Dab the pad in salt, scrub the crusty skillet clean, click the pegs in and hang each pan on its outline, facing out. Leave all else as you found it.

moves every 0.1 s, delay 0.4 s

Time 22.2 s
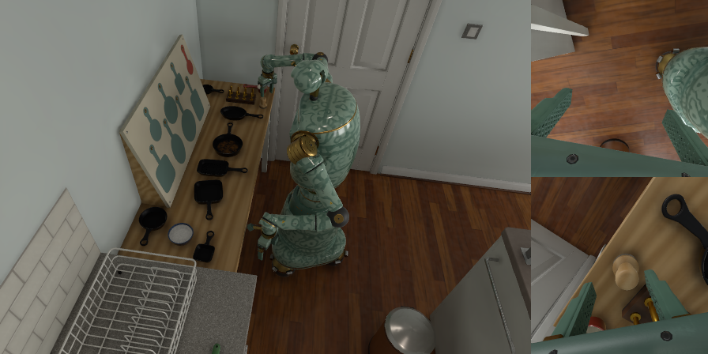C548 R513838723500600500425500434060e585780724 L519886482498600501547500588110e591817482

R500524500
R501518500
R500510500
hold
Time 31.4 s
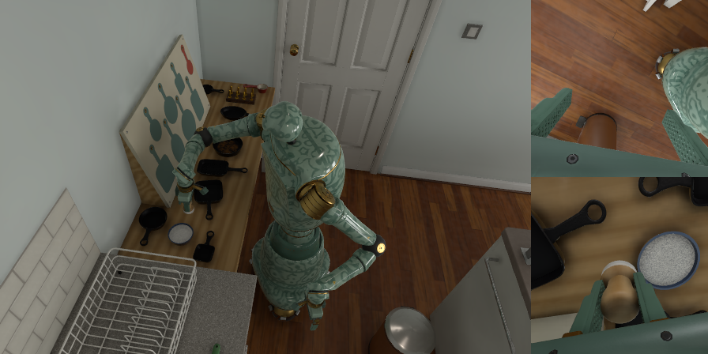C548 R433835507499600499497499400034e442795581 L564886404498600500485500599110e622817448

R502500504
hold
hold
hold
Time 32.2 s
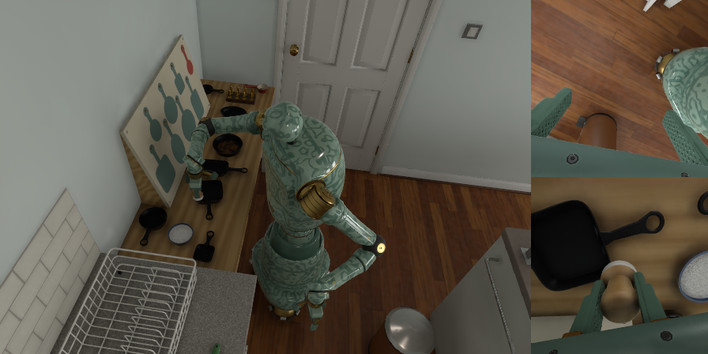C548 R438835521500600500507500400034e443794592 L564886404498600500485500599110e622817448

B483471478
B480466474
B478462471
B476459468
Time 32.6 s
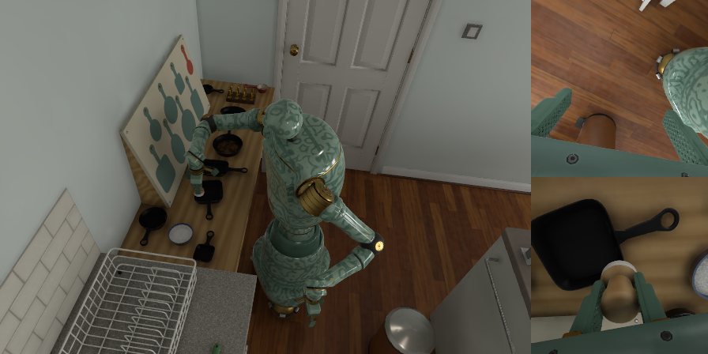C548 R439835532500600500503500400034e446794602 L561886411498600500488500599110e620817453

B474456466
B473455465
B473455465
B474455465
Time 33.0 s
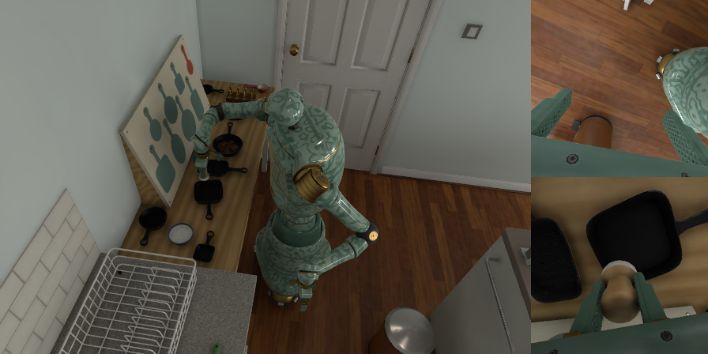C548 R443835559500600500495500400034e456794629 L554886429498600500496500600110e617817466

B475457467
B476460469
B479464472
B482468475
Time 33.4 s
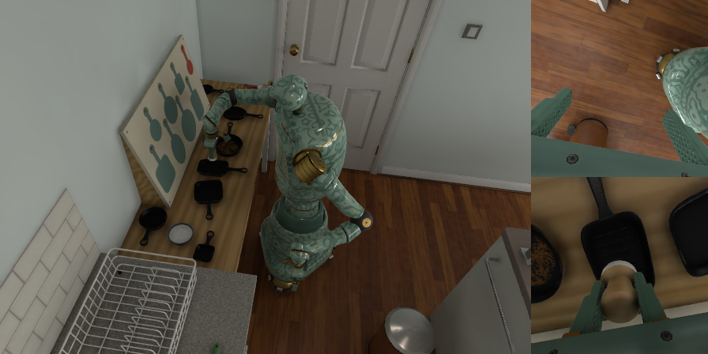C548 R451835593500600500484500401034e471794662 L548886452498600500507500600110e614817482

B485473479
B488479484
B492486490
B496493495
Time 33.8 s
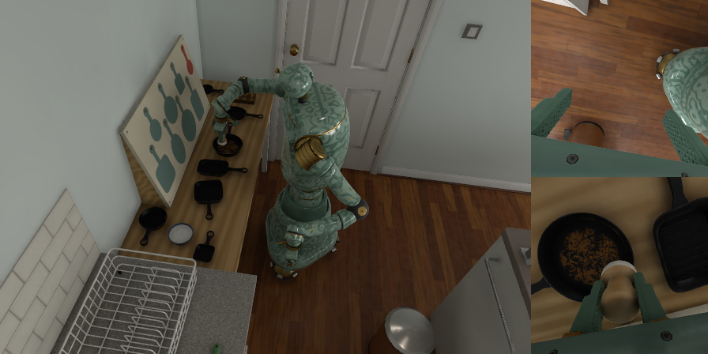C548 R460835620500600500476500403034e486794686 L545886471498600500515500599110e613817495

hold
hold
hold
hold
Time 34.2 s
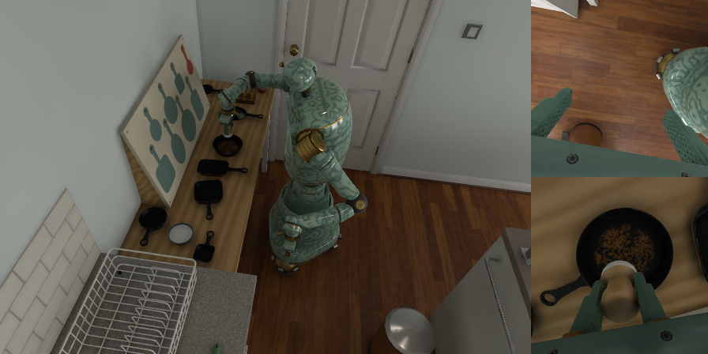C548 R464835631500600500473500404034e492794696 L544886479498600500519500598110e613817501

hold
hold
R500508498
R499518497
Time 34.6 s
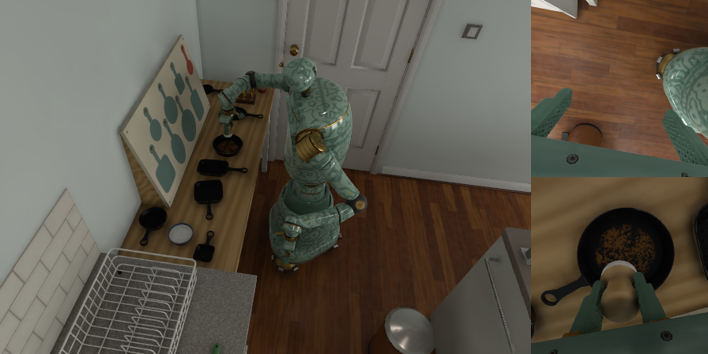C548 R464835631500600500473500404034e492794696 L544886479498600500519500598110e613817501

R498528496
R498534495
R499532496e509525493
R500526499e509521495
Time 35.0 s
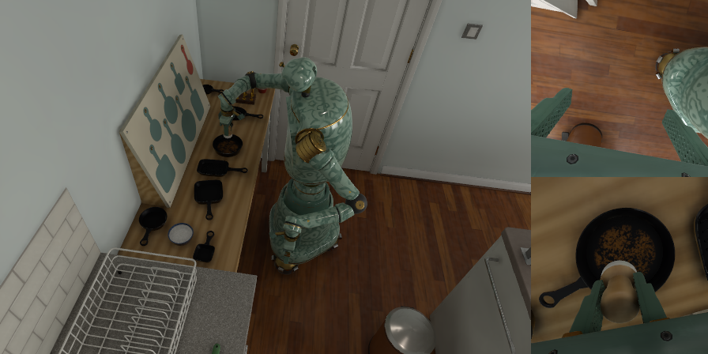C548 R464839630500600500473500404034e493796695 L544886479498600500519500598110e613817501

R501520500
R500514500
R500507500
hold
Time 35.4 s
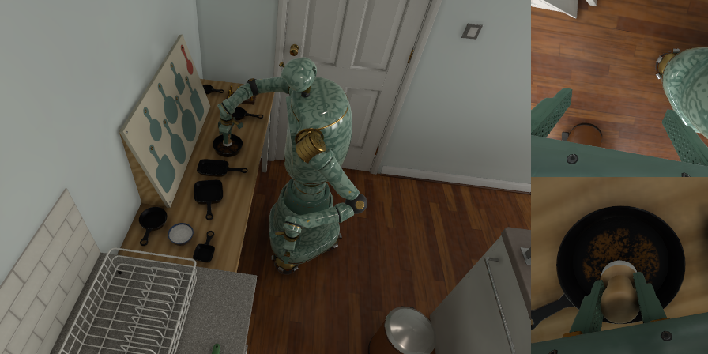C548 R463852629500600500473500404034e496806693 L544886479498600500519500598110e613817501

hold
R503504504
R503505507
R499505509
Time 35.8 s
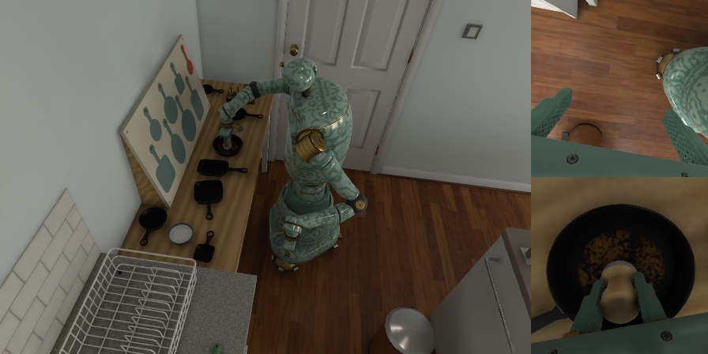C548 R463855629500600500473500404034e497808692 L544886479498600500519500598110e613817501

R493505508
R487505502
R486505494
R491505485
R500505479
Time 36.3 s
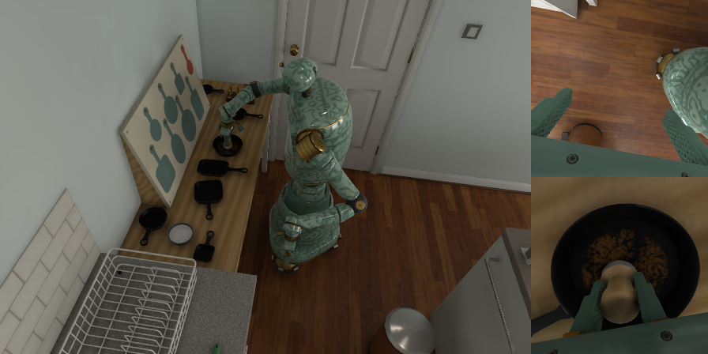C548 R463855630500600500473500404034e498808694 L544886479498600501519500598110e613817501

R512505479
R522505485
R529505498e508507507
R531505511e514506517
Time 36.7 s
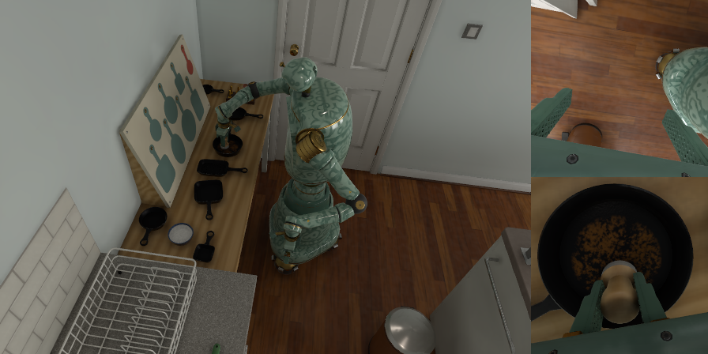C548 R459855627500600500473500404034e495808688 L544886479498600500519500598110e613817501

R523505524e518502525
R511505533e519498528
R495505535e516498523
R482505530
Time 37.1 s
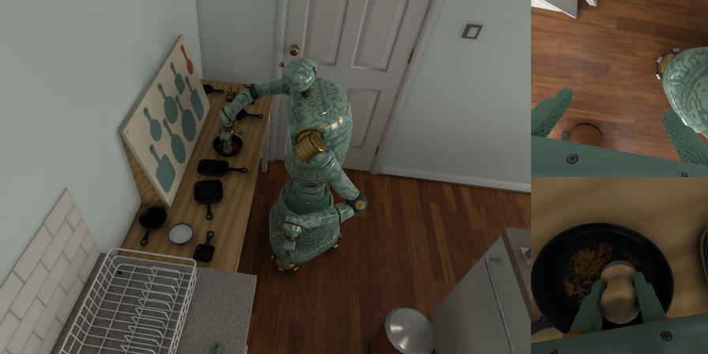C548 R467855623499600500473500404034e497809691 L544886479498600501519500598110e613817501

R472505519
R468505507
R469505493
R473505481
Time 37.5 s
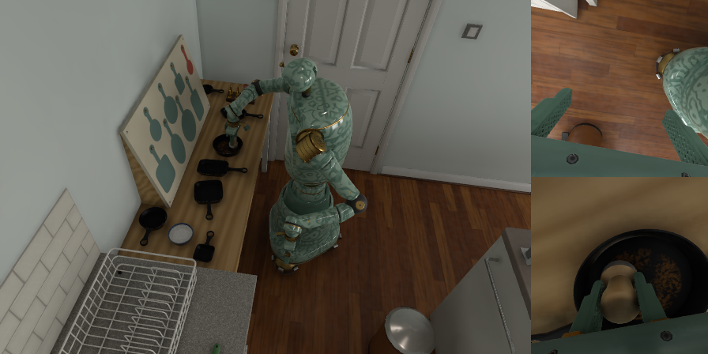C548 R469855635499600500473499404034e502808700 L544886479498600501519500598110e613817501

R482505472
R493505468
R507505468
R518505470e497508483
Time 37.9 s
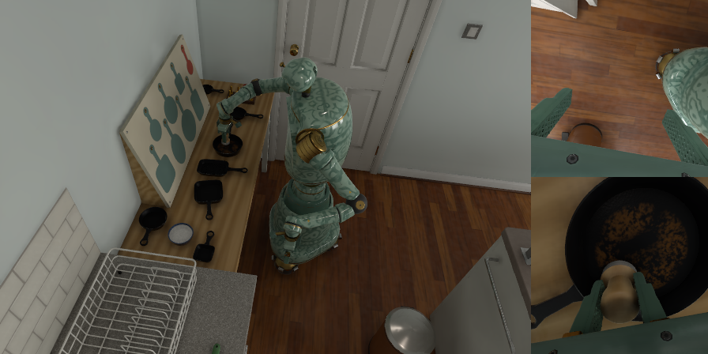C548 R457855636500600500473500404034e497807693 L544886479498600500519500598110e613817501

R527505479
R533505489
R535505502
R533505513
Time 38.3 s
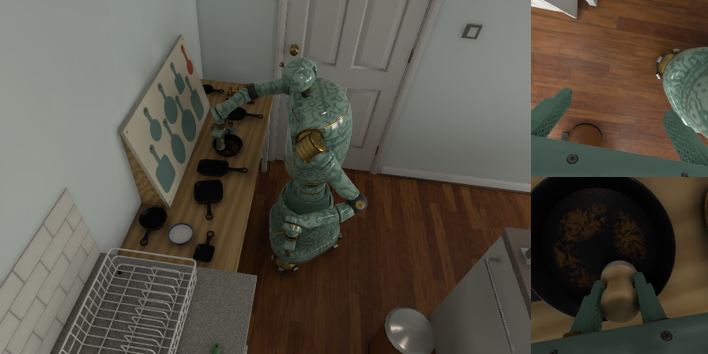C548 R455855623499600500473500404034e493808684 L544886479498600500519500598110e613817501

R525505524
R515505531
R502505535e519500526
R491505534e517500521
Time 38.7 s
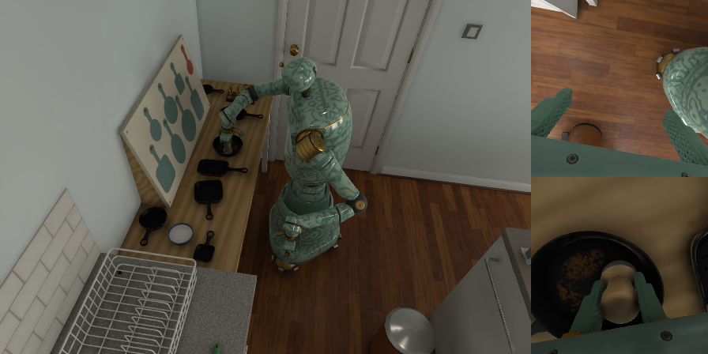C548 R468855620499600500473499404034e495809689 L544886479498600501519500598110e613817501

R480505527e509500511
R472505519
R468505507
R467505496
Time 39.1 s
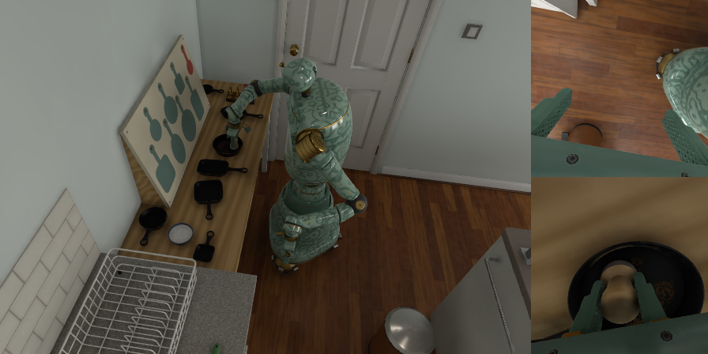C548 R472855632499600499473499404034e502808699 L544886479498600501519500598110e613817501

R472505483
R480505474
R492505468
R504505467
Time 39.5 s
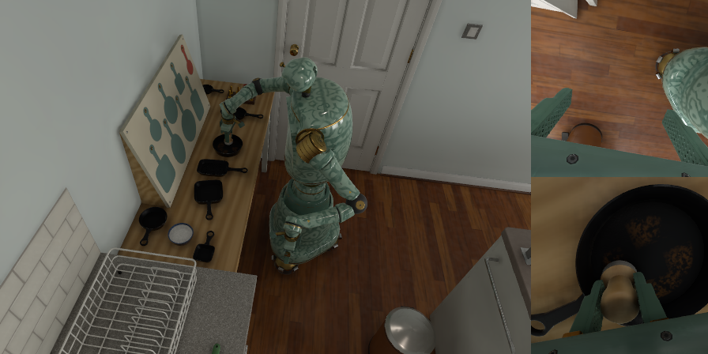C548 R460855637500600500473500404034e499807697 L544886479498600500519500598110e613817501

R516505470
R526505477e501508490
R532505488
R535505499
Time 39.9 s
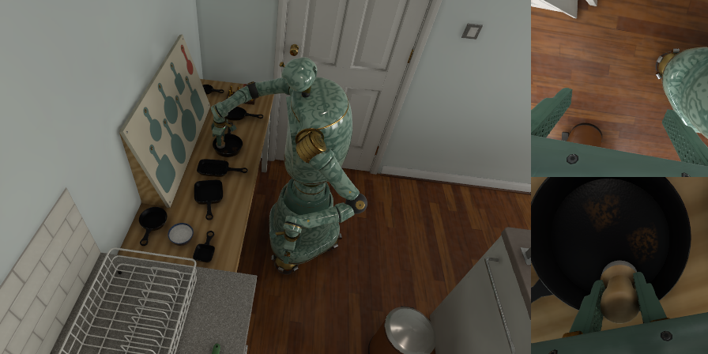C548 R454855627500600500473500404034e493807686 L544886479498600500519500598110e613817501

R533505512
R527505522
R517505531
R506505534
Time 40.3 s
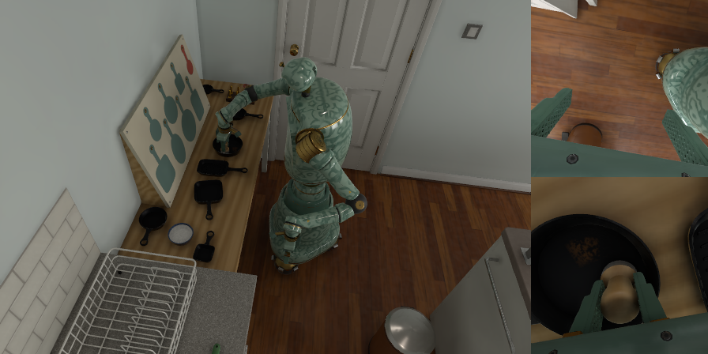C548 R464855619499600500473500404034e494809686 L544886479498600500519500598110e613816501

R493505534e516500522
R482505530
R473505520
R467505510
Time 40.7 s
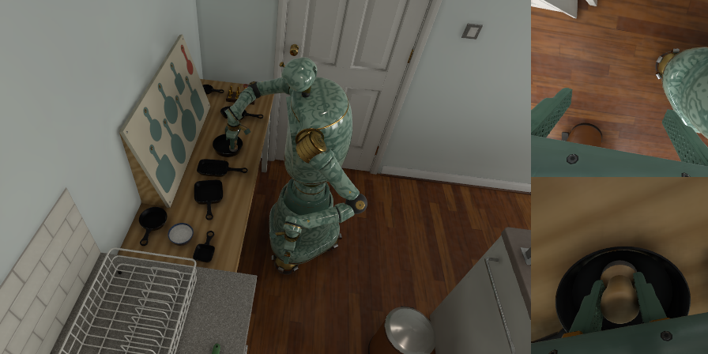C548 R473855628499600499473499404034e500807697 L544886479498600501519500598110e613816501

R467505496
R471505485
R480505475
R489505469
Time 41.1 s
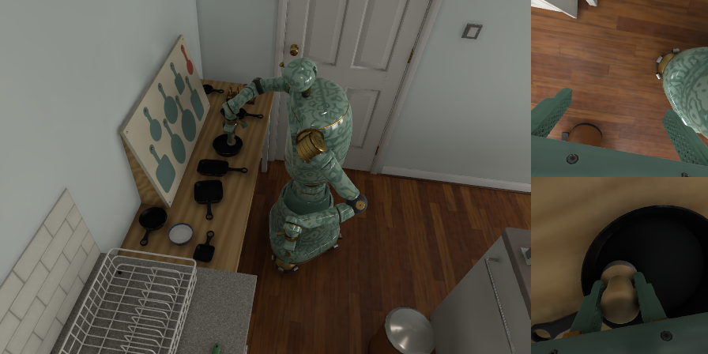C548 R464855638500600500473500404034e501807699 L544886479498600500519500598110e613817501

R502505467e490507474
R514505469e495508480
R525505476
R531505485
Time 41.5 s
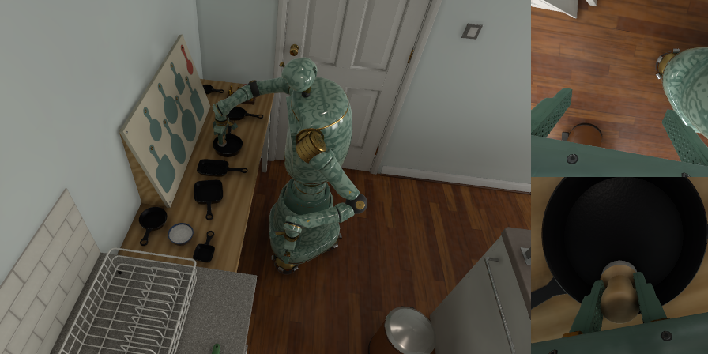C548 R454855631500600500473500404034e494807689 L544886479498600500519500598110e613817501

R534505498
R534505510
R528505521
R520505529
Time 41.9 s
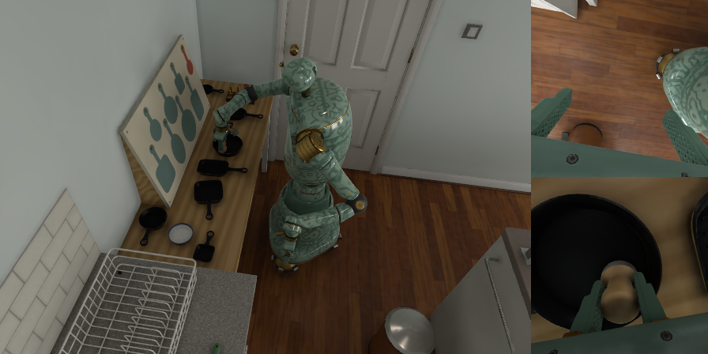C548 R460855620499600500473500404034e493808684 L544886479498600500519500598110e613817501

R507505534e520501527
R495505534
R483505530
R475505523
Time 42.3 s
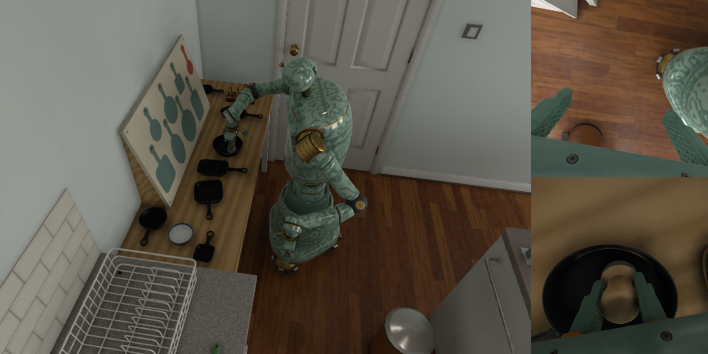C548 R472855624499600500473499404034e498808694 L544886479498600501519500598110e613817501

R469505511
R467505500
R470505487
R476505479
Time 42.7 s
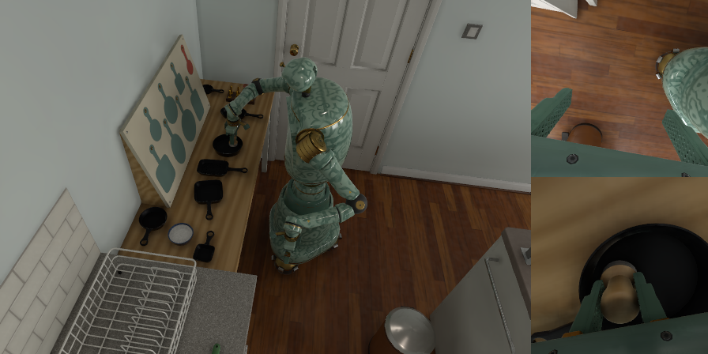C548 R468855636500600500473500404034e502806700 L544886479498600501519500598110e613817501

R487505484
hold
R500505499
hold
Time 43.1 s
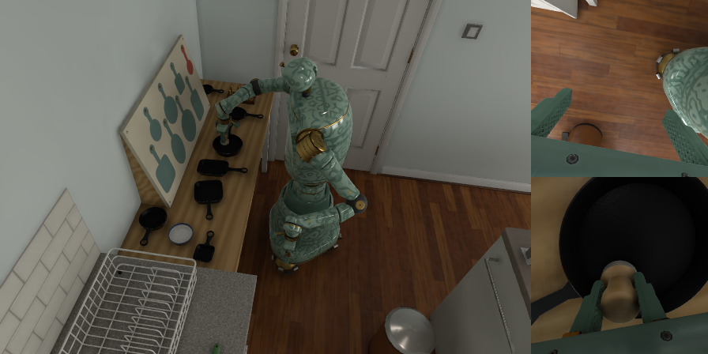C548 R456855635500600500473500404034e496806692 L544886479498600500519500598110e613817501

R500503499
R500495499
R502483499
R507466499500501500500e493482505
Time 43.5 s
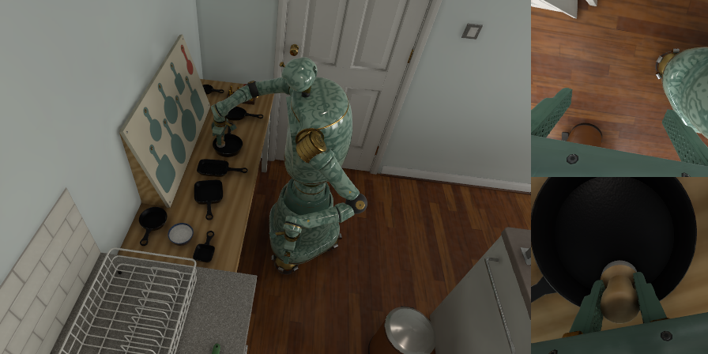C548 R453855632499600500473500404034e495806691 L544886479498600500519500598110e613817501

R513456500
R519455509500503500500
R523457520500505499500
R526461530500507499500
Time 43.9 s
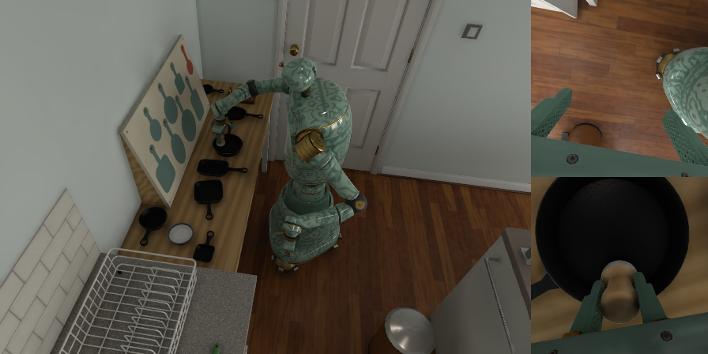C548 R454848631499600500472500404034e494802692 L544886479498600500519500598110e613817501

R527464535500507499500
R527467537500508499500
R527469539500508499500e530476534
R528471541500508499500
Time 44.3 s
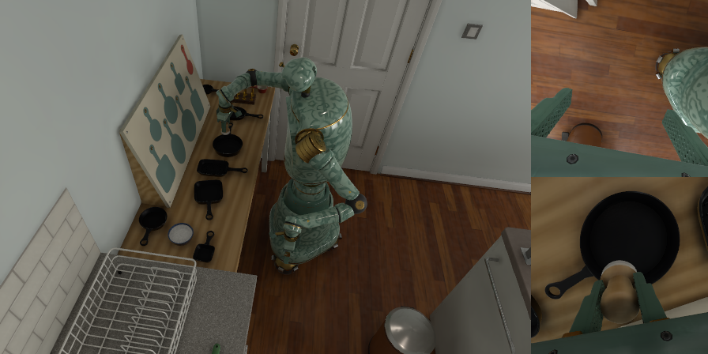C548 R463830638499600500466499406034e495789703 L544886479498600500519500598110e613817501

R528473542500508499500
R528476543501509499500
R528480545501509499500
R528485547500509499500
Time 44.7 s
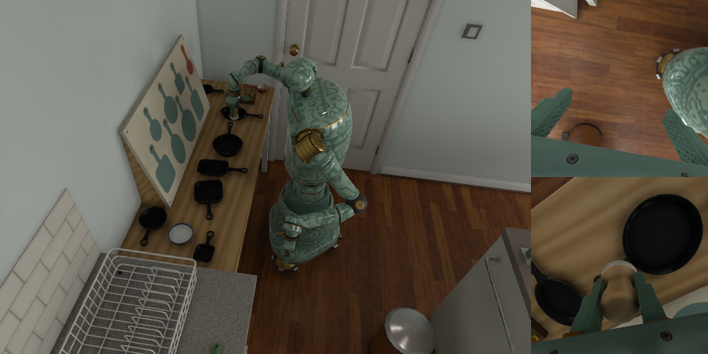C548 R475817655499600499456499410034e508778718 L544886479498600500519500598110e613816501

R528490549500509499500
R528497549500508499500
R527503549501508499500
R526511549501508500500
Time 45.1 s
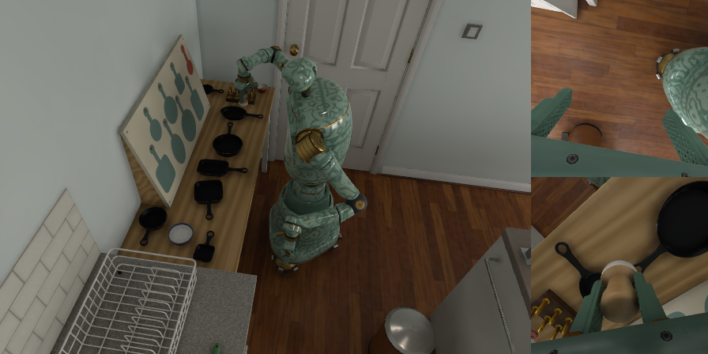C548 R486809673499600500445499417034e530770729 L544886479498600501519500598110e613817501

R524517547501508500500
R522524544500507500500e551496494
R519530542500506500500
R517536538501505500500
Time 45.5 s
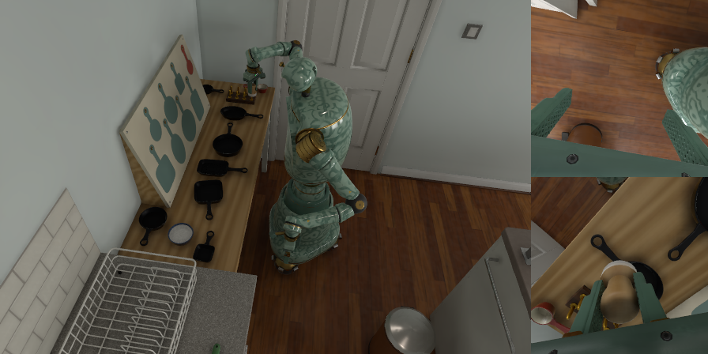C548 R497810694500600500435500424034e557764733 L544886479498600501519500598110e613817501

R516539535501504500500
R513540530501504500500e515507495
R511538526500504500500e510509497
R508530520e505507498
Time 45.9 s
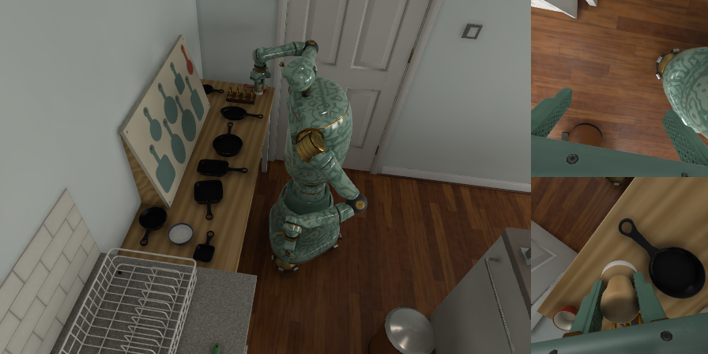C548 R505823711500600500429500430034e575763730 L544886479498600500519500598110e613816501

R505520513501501500500e502503500
R503510506501501500500
hold
R500500500
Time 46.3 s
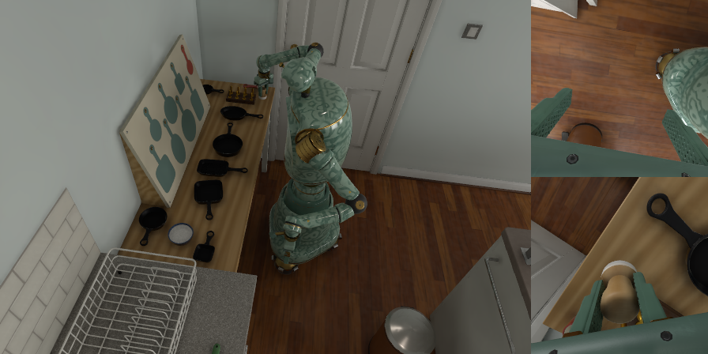C548 R510838723500600499425499434034e580766729 L544886479498600500519500598110e613817501

hold
R500501500
R500509500
R500520500
R499528500
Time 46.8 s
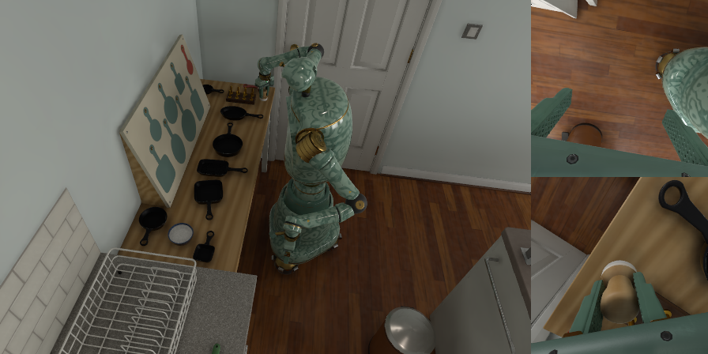C548 R511841724500600500425500434034e580767729 L544886479498600500519500598110e613816501

R500530500e490506503
R500524500e493507502
R500515500
R500507500
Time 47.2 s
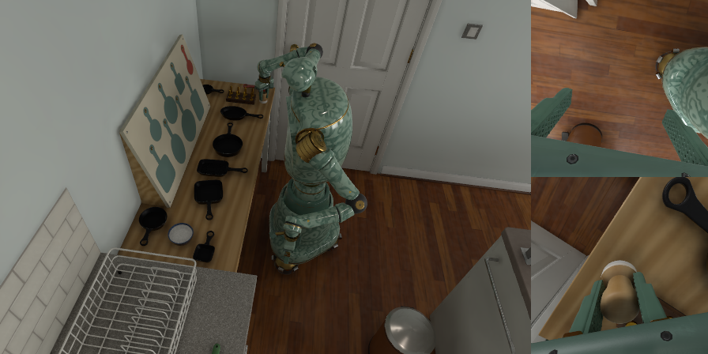C548 R510849724500600500425500434034e578767730 L544886479498600500519500598110e613816501

hold
hold
hold
R501501500500500500522
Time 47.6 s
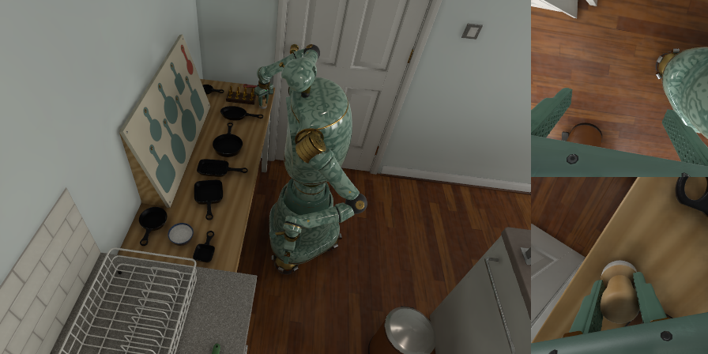C548 R510856724500600500425500434034e575769731 L544886479498600500519500598110e613817501

hold
R500500500
hold
R500494500
R500485500
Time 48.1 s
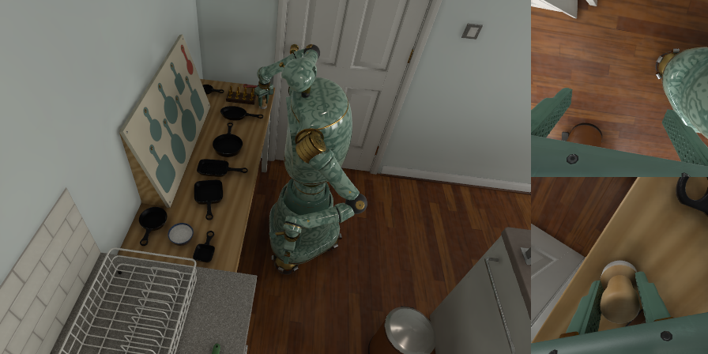C548 R511857724500600500425500434056e576769730 L544886479498600500519500598110e613817501

R500472501
R499460502e512496496
R493461513500500499470
R482475530
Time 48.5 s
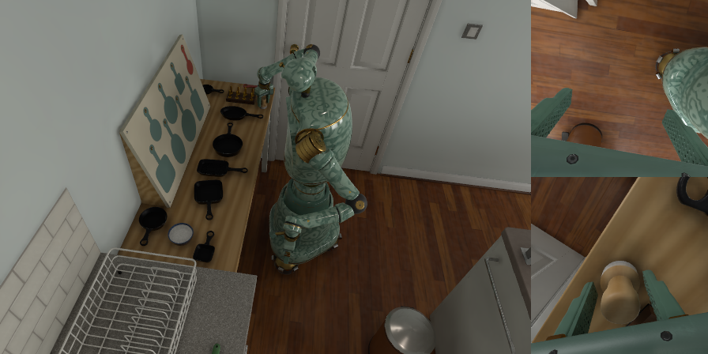C548 R510855724500600500425500434056e576769730 L544886479498600500519500598110e613817501

R474490540500500500483
R471498541500500500500
R474501534
R481502525
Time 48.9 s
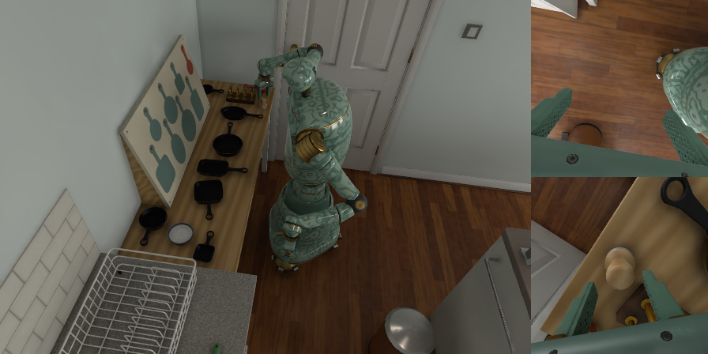C548 R508840728500600500425500434028e577767730 L544886479498600500519500598110e613817501

R488502516
hold
hold
hold
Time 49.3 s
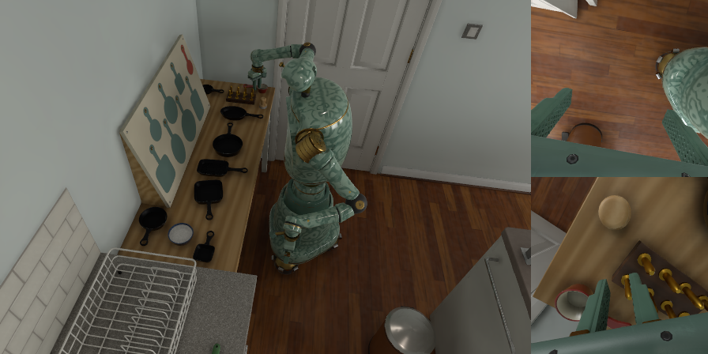C548 R497840744500600499425500434025e566768732 L544886479498600500519500598110e613817501

hold
R496508499
R492516499
R493523499e489507502
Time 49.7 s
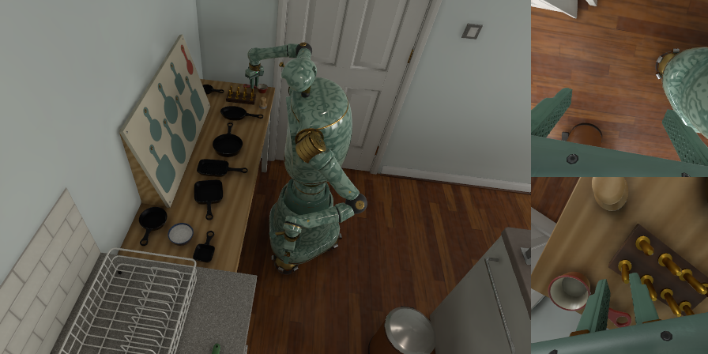C548 R495840746500600500425500434025e565768733 L544886479498600500519500598110e613817501

R497527500
R500525499
R501520500
R500511500
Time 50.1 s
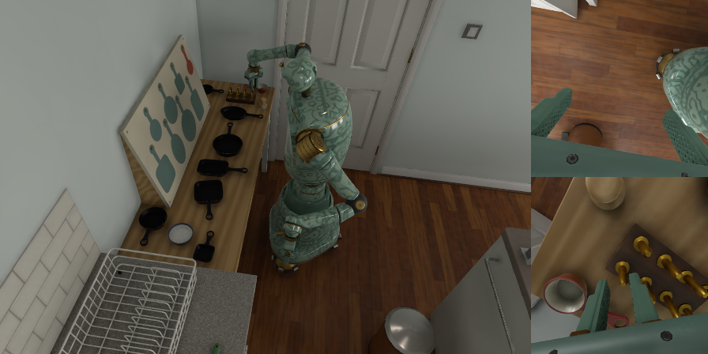C548 R493845746500600500425500434025e561770733 L544886479498600500519500598110e613817501

hold
hold
R500499500500500500475
hold
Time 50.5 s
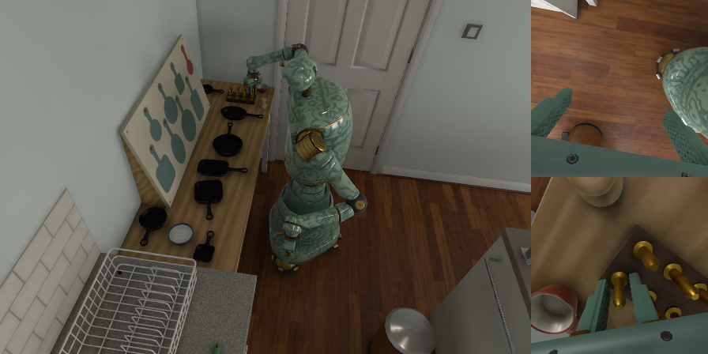C548 R493854746500600500425500434025e558771733 L544886479498600500519500598110e613816501

hold
hold
R500499500
R500490500
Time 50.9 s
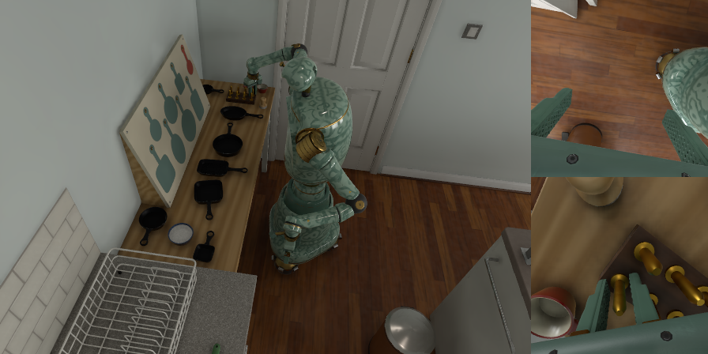C548 R493854746500600500425500434011e558770733 L544886479498600500519500598110e613816501

R499479499500500501500
R492469492501500505500
R484462486501500510500
R477457481502500514500
R473455479502500516500e513502498
